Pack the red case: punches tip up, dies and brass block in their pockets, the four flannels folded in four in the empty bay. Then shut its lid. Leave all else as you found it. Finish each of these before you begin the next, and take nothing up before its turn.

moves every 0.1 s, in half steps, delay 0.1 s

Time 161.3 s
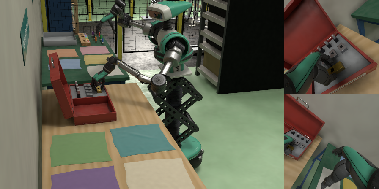C524 R438645828500600500402500480096t515488623i521606624m504606625r487607622l472604602e466639908 L430723760500600500597499526020t514471624i524436625m506436625r490458556l478458551e528698730

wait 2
L500498500
hold
L500500500t503477492i498511496m500511495
Lt501492498i499504499m500504499
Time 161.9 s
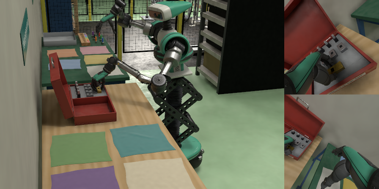C524 R439645828500600500402500480096t515488623i521606624m504606625r487607622l472604602e466639908 L431723760500600500597500526020t515471624i524436625m505436625r490457556l478458551e528698730

Lt500501500i500499500m500499500
Lt500501500i500498500m500498500
Lt500501500i500498500m500498500
Lt500501500i500498500m500498500
Lt500504500i500495500m500495500r500501501l500501501
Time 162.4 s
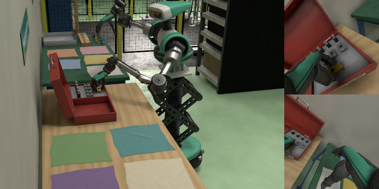C524 R439645828500600500402500480096t515488623i521606624m504606625r487607622l472604602e466639908 L430723760500600500597500526025t514474624i524434625m506434625r490457556l478458551e528698730

Li500496500r500503503
Lt501502500r500502506l501502505
Lr500501504l501501504
L502500500m501500500r500500503l501501506
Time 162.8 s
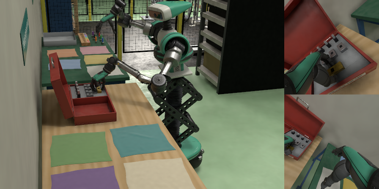C524 R439645828500600500402500480096t515488623i521606624m504606625r487607622l472604602e466639908 L430723760500600500597500526033t515477624i524430625m506430625r490460560l478460554e528698730

Lr500500502
Lr500500502l500501504
L500500500r500500502l500500502
Lr500500502
Lr500500502
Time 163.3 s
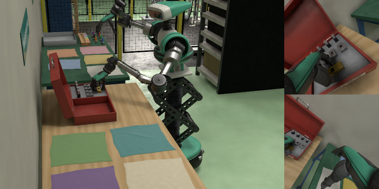C524 R439645828500600500402500480096t515488623i521606624m504606625r487607622l472604602e466639908 L431723760500600500597500526033t515477624i524430625m507430625r490460564l478461559e528698730

Lr500500502
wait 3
L500502500m499499500
Ri501500500r500492501l500499501
Ri502500500m501500500r500462496l502480507
Rm502500500r502437471l505448498
Ri502500500m502500500r502446450l507437471 Lt500499500
